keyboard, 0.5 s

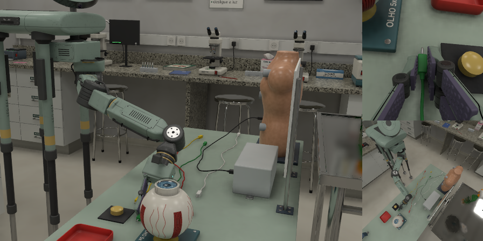R -92 518 997, -33 64 -70, -94 -15 31, 12. Base. Camera 1294, 1 25 97, 100 -3 0

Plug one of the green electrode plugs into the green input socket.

> d18 r56 w33 q7 l1 x12
